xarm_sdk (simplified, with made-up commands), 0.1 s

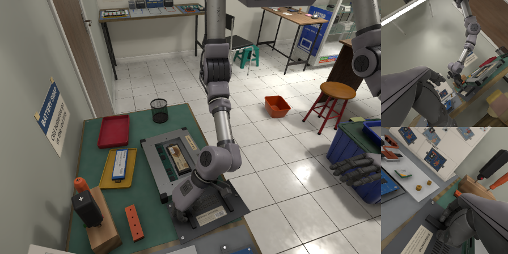R 502 -361 24, 0 8 -100, 34 -94 -7, 18, tips 15 31 124, 22 64 125, 5 63 125, -12 43 56, -28 40 51. L 508 104 160, 0 -68 -73, 0 73 -68, 96, tips 15 12 123, 26 -105 124, 5 -106 125, -16 -106 122, -40 -102 103. Base. Camera 827 -393 688, -75 9 -66, 12 99 0
right.set_servo_cartesian([502.3, -360.7, 23.7, -175.9, -1.8, 19.9])
right.set_gripper_position(159)
right.move_thumb(15.2, 30.7, 124.3)
right.move_index(22.0, 64.2, 125.3)
right.move_middle(5.0, 63.1, 125.1)
right.move_ring(-11.8, 42.8, 56.1)
right.move_little(-27.7, 40.0, 51.0)
left.set_servo_cartesian([508.1, 104.1, 160.5, -137.1, -0.1, -180.0])
left.set_gripper_position(850)
left.move_thumb(15.0, 12.0, 123.1)
left.move_index(25.9, -105.5, 124.4)
left.move_middle(5.0, -106.2, 125.3)
left.move_ring(-16.1, -106.3, 121.7)
left.move_little(-39.7, -102.0, 103.2)
base.move(0.0, 0.0, 0.0)

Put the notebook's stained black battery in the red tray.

right.set_servo_cartesian([501.3, -360.6, 41.7, -175.9, -1.7, 19.9])
right.set_gripper_position(323)
right.move_thumb(15.2, 20.7, 124.3)
right.move_index(23.0, 74.2, 125.3)
right.move_middle(5.0, 74.1, 125.1)
right.move_ring(-11.8, 39.8, 63.1)
right.move_little(-26.7, 37.0, 57.0)
left.set_servo_cartesian([508.0, 104.1, 160.7, -137.1, -0.1, -180.0])
left.move_thumb(15.0, 11.9, 123.1)
left.move_index(25.9, -105.4, 124.4)
